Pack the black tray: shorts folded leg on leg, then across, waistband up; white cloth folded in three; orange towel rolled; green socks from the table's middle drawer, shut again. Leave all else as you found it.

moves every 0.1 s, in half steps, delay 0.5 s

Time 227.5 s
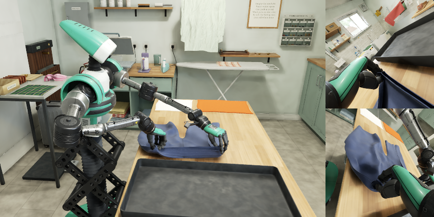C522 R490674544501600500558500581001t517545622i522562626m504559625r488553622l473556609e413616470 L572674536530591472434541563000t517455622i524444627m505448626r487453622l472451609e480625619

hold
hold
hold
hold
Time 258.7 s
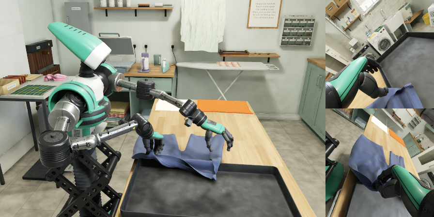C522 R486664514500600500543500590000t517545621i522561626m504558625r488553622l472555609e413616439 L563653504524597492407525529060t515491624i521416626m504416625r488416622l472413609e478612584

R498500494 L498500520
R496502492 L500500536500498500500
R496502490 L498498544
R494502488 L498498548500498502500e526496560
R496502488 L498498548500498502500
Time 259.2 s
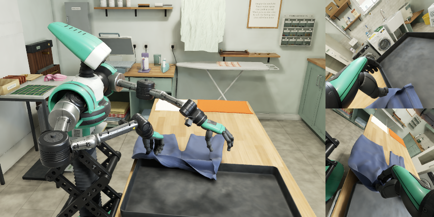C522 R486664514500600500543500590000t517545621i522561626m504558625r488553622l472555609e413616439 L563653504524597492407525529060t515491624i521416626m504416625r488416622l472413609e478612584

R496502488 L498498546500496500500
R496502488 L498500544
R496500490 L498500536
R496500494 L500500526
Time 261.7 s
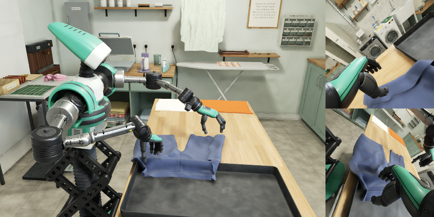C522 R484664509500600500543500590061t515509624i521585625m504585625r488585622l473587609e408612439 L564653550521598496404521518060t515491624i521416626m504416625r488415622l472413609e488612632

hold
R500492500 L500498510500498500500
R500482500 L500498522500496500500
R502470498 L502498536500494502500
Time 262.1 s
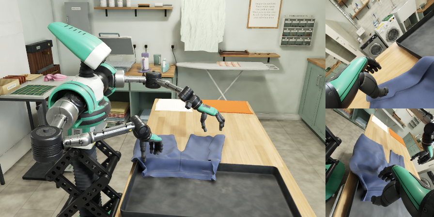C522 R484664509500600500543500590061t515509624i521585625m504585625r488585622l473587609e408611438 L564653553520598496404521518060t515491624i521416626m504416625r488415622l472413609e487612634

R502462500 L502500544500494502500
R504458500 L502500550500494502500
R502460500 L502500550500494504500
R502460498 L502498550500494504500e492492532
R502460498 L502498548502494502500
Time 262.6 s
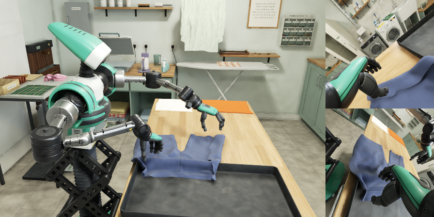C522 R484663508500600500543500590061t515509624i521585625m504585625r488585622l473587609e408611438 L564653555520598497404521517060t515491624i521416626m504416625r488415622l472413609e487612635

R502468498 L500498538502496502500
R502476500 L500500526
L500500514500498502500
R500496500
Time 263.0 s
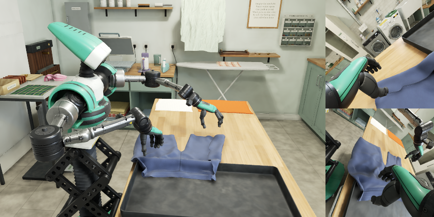C522 R485654508500600500543500590061t515509624i521585625m504585625r488585622l473587609e408610438 L564653566518598497402519512060t515491624i521416626m504416625r488415622l472413609e485612643

hold
hold
R502500522 L504502504t500497500r500502500l500503500
R504500546502498500500 L508504510t500493500i500502500m500501500
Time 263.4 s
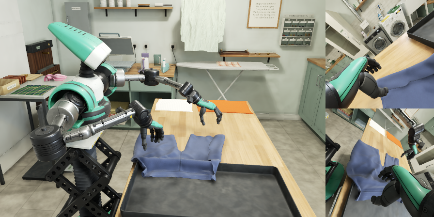C522 R485648508500600500543500590061t515509624i521585625m504585625r488585622l473587609e409610439 L564653573517598498402518510060t515491624i521416626m504416625r488415622l472413609e484612647

R506504574 L514508518t500498500m500502500l500501500
R506506588500498500500 L518510522t500497500i500501500m500501500
R506510596 L518512524t500502500i500501500m500501500
R506510598500498500500e586542536 L516512522m500501500l500501500
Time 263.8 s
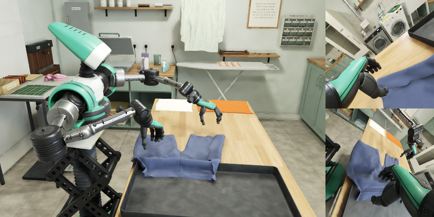C522 R485648508500600500543500590061t515509624i521585625m504585625r488585622l473587609e409611439 L564653573517599499402517509060t515491624i521416626m504416625r488416622l472413609e484612647

R504514596500498500500 L516512522500500502500
R504516594 L516514522
R506518594500498498500 L516516522
R506518594 L514516524
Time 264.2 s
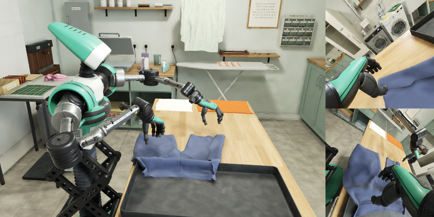C522 R487649523500600500542500591061t515509624i521585625m504585625r488585622l473587609e420618441 L567655577517599499402517509054t515486624i521417626m504417625r488417622l472415609e483613648

R504520592500498498500 L514516522
R504522592500498500500 L514518522
R504524590 L514520522500500502500
R506530588 L512522522
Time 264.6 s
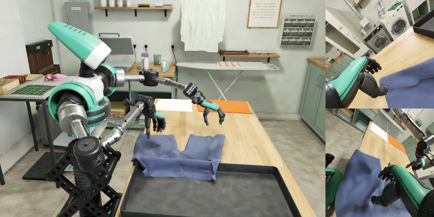C522 R488653545500600500541500591061t515509624i521585625m504585625r488585622l473587609e441629452 L571658582516599499402516509055t515488624i521418626m504418625r488417622l472416609e483614649

R504534588 L512522522
R504538588 L512524520
R504542586 L512526522500500500500e500500502
R504544582 L510528520500500502500e498502502
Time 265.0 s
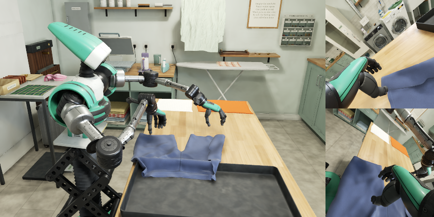C522 R489657563499600499540501592061t515509624i521585625m504585625r488585622l473587609e455634466 L574662586515599499402516509055t515488624i521418626m504418625r488417622l472416609e482616650

R502538566 L508520518
R502528546 L504514510
R502514522502500498500 L502508506
R500504506
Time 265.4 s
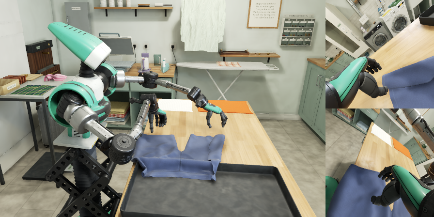C522 R490664581499600500540501592061t515509624i521585625m504585625r488585622l473587609e463639480 L576667591515599498402515509055t515488624i521418626m504418625r488417622l472416609e482617651

hold
hold
hold
R500510500500498500500 L502508500500500502500
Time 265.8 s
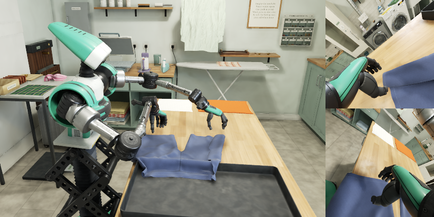C522 R491670592499600500540500592061t515509624i521585625m504585625r488585622l473587609e465642489 L578671593514599498401514509055t515488624i521418626m504418625r488417622l472416609e482618651

R498522500 L504518502500500504500
R498536498500496500500e494506494 L504532502502500508500
R500544498500494500500 L506538502502500508500
R500548500500492500500 L508544502502500510500
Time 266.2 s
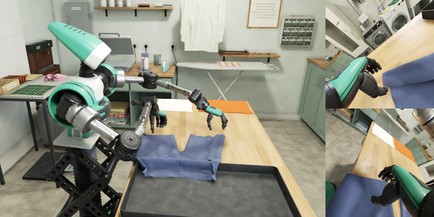C522 R491670592500600500540500592061t515509624i521585625m504585625r488585622l473587609e465642489 L578671593514599498401514509055t515488624i521418626m504418625r488417622l472416609e482618651

R498546500500494500500 L508542502500500510500
R498536500500496500500 L506534502500500508500
R498526500500496500500 L504522502
R498512500 L502512502
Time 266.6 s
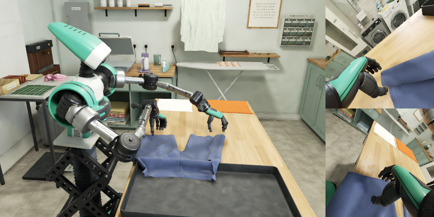C522 R491677592500600500537500593061t515509624i521585625m504585625r488585622l473587609e464643488 L579676594509600499401509509055t515488624i521418626m504418625r488417622l472416609e483620648

Rm500500501
Ri500500501
L500500500500500502500
Rm501500501
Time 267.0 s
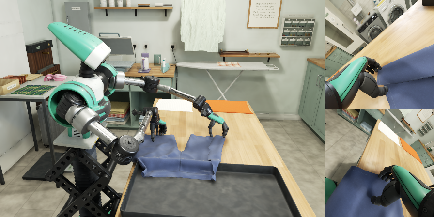C522 R491684592500600500534500594061t515509624i521584625m504585625r488585622l473587609e462646488 L580683594504600499401504509055t515488624i521418626m504418625r488417622l472416609e484623644

Rt500501500
R498508500498500500500
hold
hold
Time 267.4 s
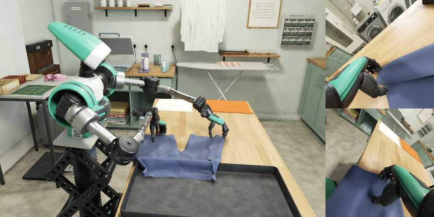C522 R491684592500600501533499594060t515509624i521584626m504584625r488585622l473587609e462646488 L580684594504600499400504509055t515488624i521418626m504418625r488417622l472416609e484623643

hold
hold
hold
L500502502
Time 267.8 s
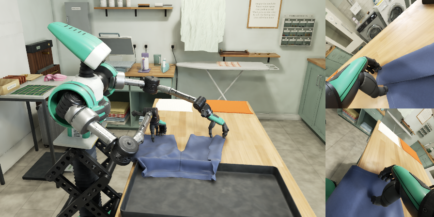C522 R491684592501600501534499594060t515509624i521584626m504584625r488585622l473587609e462646488 L580684594503600499400503509055t515488624i521418626m504418625r488417622l472416609e484623643

hold
Rt500502501m500501500
Ri501501499
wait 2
Rt500503499i500495500m500495500r500495500l500496500 Lt500495500i500505499m500505500r500505500l500504500
Rt500502499i499494500
Rt500503499r500495500l500496500 Li500505500m500505500r500505500l500504500
Rt500505500i500495500m500495500r500495500l500496500 L502500500t500496500i500504500m500505500r500505500l500504500
Ri500495500m500495500r500495500l500496500 Lt500496500i500504500m500505500r500505500l500504500
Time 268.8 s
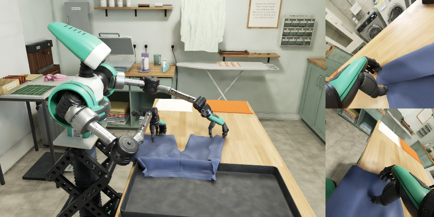C522 R490684592501600500534499594060t515509625i522584625m504584625r488585622l473587609e462646488 L580684594503600499400503509055t515488624i521418626m504418625r488417622l472416609e484623643

Rt500506500m500495500r500495500l500496500 Li500505500m500505500r500506500l500504500
Ri500496500m500495500r500494500l500496500 Lt499496500m500505500r500506500l500504500
Rt500505500i500496500m500496500r500494500l500496500 Li500504500m500505500r500506500l500505500
Rt500505500m500496500r500494500l500496500 Lt500496500i500504500m500505500r500506500l500505500
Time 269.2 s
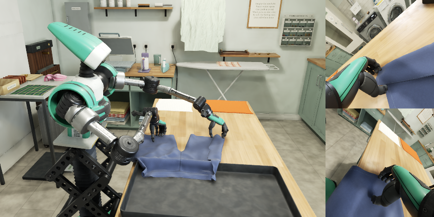C522 R490684592501600501533499594055t515510624i521580625m504581625r488580622l473582609e462646488 L580684595503600499400503509046t516484624i521423625m504423625r488423622l472421609e484623643

Rt500505500i500496500m500496500r500494500l500496500 Lt500496500i500504500m500505500r500506500l500505500
Rt500506500m500496500r500494500l500496500 Lt500496500i500504500m500505500r500506500l500505500
Ri500497500m500496500r500494500l500495500 Lt500495500i500505500m500505500r500506500l500505500
Rt500506500i500497500m500496500r500494500l500495500 Lt500495500i500505500m500505500r500506500l500506500
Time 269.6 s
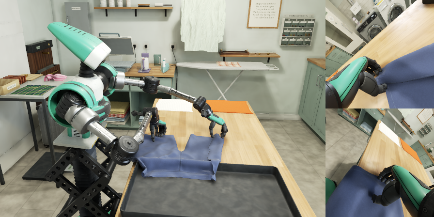C522 R490684592501600501533499594047t515513624i521576625m504575625r488573622l473577609e462646488 L580684594503600499400503509036t515480624i521428625m504430625r488430622l472426609e484623643

Rt501506500i500497501m500496501r500494500l500495500 Lt500495500i500505500m500505500r500506500l501506500
Rt501507500i500497501m500496501r500494500l500495500 Lt500494500i500505500m500505500r500506500l501506500
Rt501507500i500496500m500495500r500494499l500495500 Lt499494500i500505500m500505500r500506499l500506500
Rt500507500i500494500m500494500r500494499l500494500 Lt499494500i500506500m500505500r500506499l500506500
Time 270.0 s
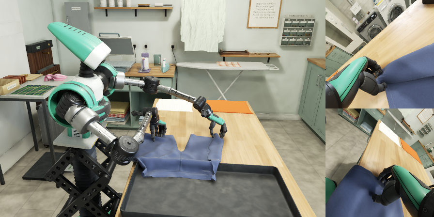C522 R490684592501600500533499594041t514516624i521573625m504571625r488565622l472571609e462646488 L580684594503600499400503509028t515477624i521432625m504435625r488438622l472432609e484623643

Rt500507500m500494500r500494500l500494500 Lt499494500i500506500m500506500r500505500l500506500
Rt500508500i500495500m500495500l500494500 Lt500493500i500507500m500506500r500504500l500506500
Rt500508500i500495500m500494500r500495500l500494500 Lt500492499i500508499m500506499r500504500l500506500
Rt500509499i500495500m500494500r500495500l500494500 Lt500491499i500508499m500507499l500505500
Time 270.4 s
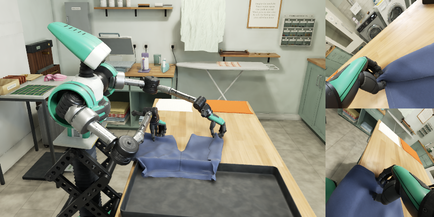C522 R490684592501600501533499594034t515519625i521570626m504567626r488559622l472566609e462646488 L580684594503600499400503509019t516473625i521437626m504440626r488444622l473439609e484623643

Rt500504499i501495500m500494500l501494500 Lt500496499i500509498
Ri501495500m500494499l501494500 Li500509498
Ri500495500m500494499 Lt501481494i499510496m501505497
Ri500495500m500494500 Lt503469489i498515494m501508496
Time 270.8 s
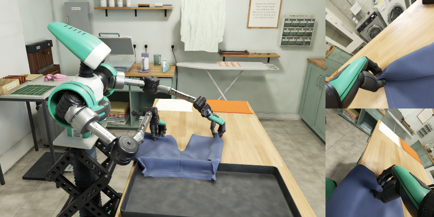C522 R490684592501600500533499594022t515525625i520563625m504560626r488551622l472558609e462646488 L580684594503600499400503509008t515468626i521443627m504447626r488451622l472447610e484623643

R500508498i500495500m500495500 Lt504460482i497519491m501510494
Ri500495500m500495500
Ri500495500
Rt501505499i500498499m500499499
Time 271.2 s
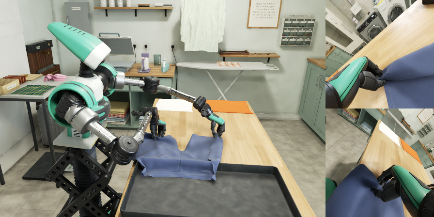C522 R490684592501600500533499594013t515527625i521556625m504554625r488547622l473550610e462646488 L580684594503600499400503509005t515469626i522448626m504450626r488453622l472451610e484623643

Rt502517496i499494498m501496498
Rt503529491i499489495m501493496
Rt504535485i498484492m501491495
Rt504534486m501490495 Lm502511494
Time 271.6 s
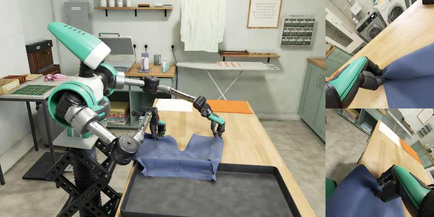C522 R490684592501600500533499594007t514527625i521550626m504548626r488547622l473549610e462646488 L580683595503600499400503509000t515463625i523446627m503450626r488453622l472451610e484623643

hold
hold
Rt504533485i497483492
hold
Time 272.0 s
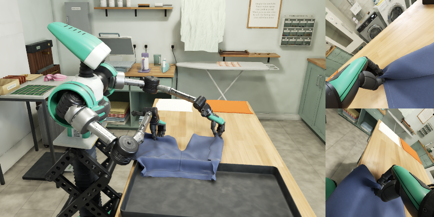C522 R490684592501600500533500594001t515532624i522548625m504548625r488547622l473549610e462646488 L580683594503600499400503509000t515463625i524446627m503450626r488453622l472451610e484623643

hold
Rt504534485
hold
hold
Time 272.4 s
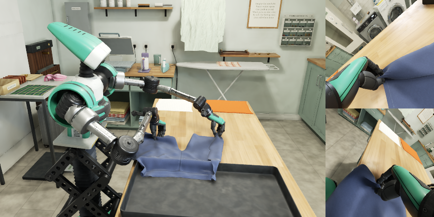C522 R490684592501600500533500594000t515534624i522548625m502546625r488547622l473549610e462646488 L580683594503600499400503509000t516463625i524446627m504450626r488453622l472451610e484623643

Ri498482491
hold
hold
Ri498482491
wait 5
R500498500 L502496502500500498500
R500486502 L502486504
R500470506 L502474508500500496500
R498456508 L502466508500500496500
R494452508 L502468510500500496500
R492452506 L504476510500500496500
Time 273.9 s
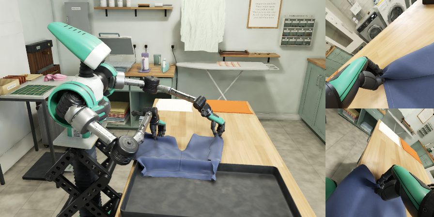C522 R490684592500600500533500594000t515533624i522548625m502546625r488547622l473549610e462646488 L580683595504600499400504509000t516462625i524446627m504450626r488453622l472451610e484623643

R494452506 L504484510500500496500
R494452506 L504488508498502496500
R492454506 L504490508498502496500
R490454506 L504492510500500496500
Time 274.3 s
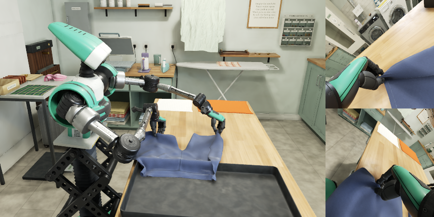C522 R490677593500600500533500594000t515534624i522548625m502546625r488547622l473549610e464644489 L581678596506600500401506509000t516461624i524446627m504450626r488453622l472451610e483621646

R492462504 L504494508
R494474502 L502498506
R496488502
R498494502
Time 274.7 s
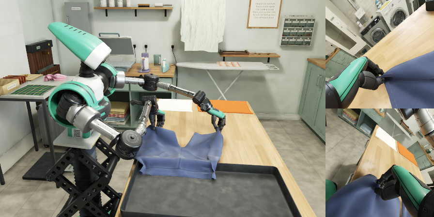C522 R489667594500600500533500594000t515534624i522548625m502546625r488547622l473549610e466640491 L582675598509600499401509510000t516461624i524446627m504450626r488453622l472451610e482620648

hold
hold
L500498500
hold
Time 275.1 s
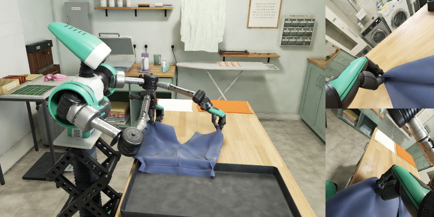C522 R487662594500600500533500594000t515534624i522548625m502546625r488547622l473549610e468638492 L582675599510599499401510509000t516461624i524446627m504450626r488453622l472451610e482620649

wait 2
R490504504500498500500
R482506508
R470512512500496500500
R464514514500494500500
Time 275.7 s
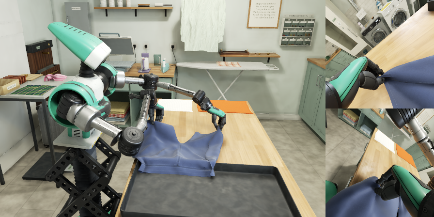C522 R487662594500600500533500594000t515534624i522548625m502546625r488547622l473549610e468638492 L582674599510599499401510509000t516461624i524446627m504450626r488453622l472451610e482620649

R458516516500492500500
R460514516500494500500
R468512512500496500500
R476508510500496500500
R488504506
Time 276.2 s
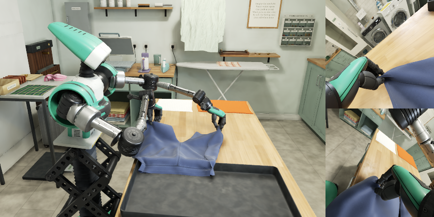C522 R484663596500600500532500595000t515534624i522548625m502546625r488547622l473549610e468639493 L582674599510599499401510509000t516461624i524446627m504450626r488453622l472451610e482620649

hold
hold
hold
hold
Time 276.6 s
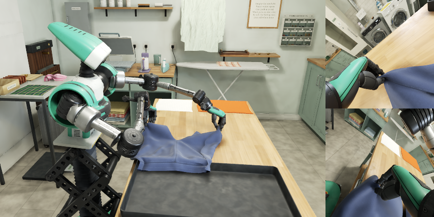C522 R476666599501600500528500596000t515534624i522548625m502546625r488547622l473549610e467642495 L582674599510599499401510509000t516461624i524446627m504450626r488453622l472451610e482620649

hold
R506506496 L500500500500500498500
R514514492 L500502500500500496500
R524522486500502500500e496500484 L502502500500500496500e500496504
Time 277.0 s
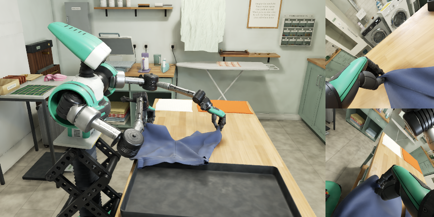C522 R475667599500600500527500596000t515534624i522548625m502546625r488547622l473549610e467642495 L582674599510599499401510509000t516461624i524446627m504450626r488453622l472451610e482620649

R532526484500502500500e496500482 L504502500498500496500
R538526484500504500500 L508500500498500496500
R538526486 L508502500500500496500
R538522488500502500500 L510502498500500494500
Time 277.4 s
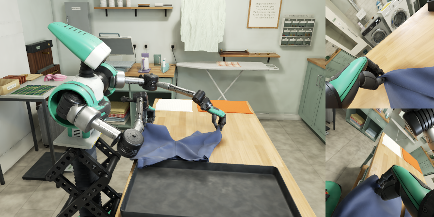C522 R476668599500600500527500596000t515534624i522548625m502546625r488547622l473549610e466642494 L582675599511599499401511509000t516461624i524446627m504450626r488453622l472451610e482620649

R538520488500502500500 L510504498500500494500
R540514492 L510504498500500494500
R540510494500502500500 L512502498498500494500
R542508496500502498500 L514502498498500492500
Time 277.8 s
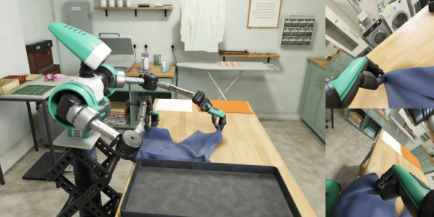C522 R483673596500600500529500596000t515534624i522548625m502546625r488547622l473549610e465643491 L583675599513599499401514509000t516461624i524446627m504450626r488453622l472451610e482620649

R542508496500502498500 L516502500500500492500
R544506496500504500500 L518502500500500492500
R544504496 L522502500500500492500
R546504496 L524502500498500492500
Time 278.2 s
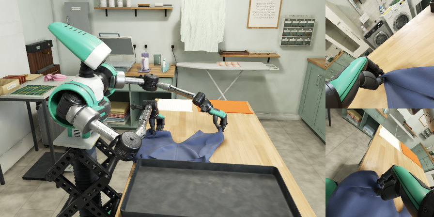C522 R490676594500600500530500596000t515534624i522548625m502546625r488547622l473549610e465643490 L585676599517599499402517509000t516461624i524446627m504450626r488453622l472451610e482621648

R546504498500502498500 L526502500498500490500
R548504498 L528502502500500490500
R546502500 L528502500500500492500
R536500502502502500500 L524500502500500494500
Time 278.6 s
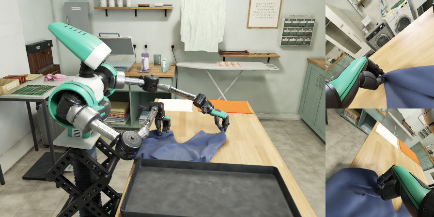C522 R499678593500600500532500595000t515534624i522548625m502546625r488547622l473549610e466642492 L589676599522597498403523509000t516461624i524446627m504450626r488453622l472451610e483622646

R526500500 L518500500500500494500
R514500500 L510500500
hold
hold
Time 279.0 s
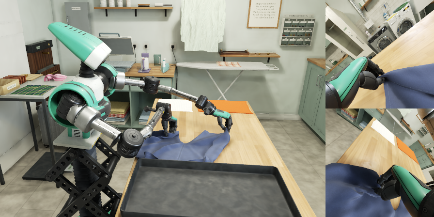C522 R509679593500600500532500595000t515534624i522548625m502546625r488547622l473549610e468641495 L595677599528596497405528509000t516461624i524446627m504450626r488453622l472451610e484623641

hold
hold
hold
hold
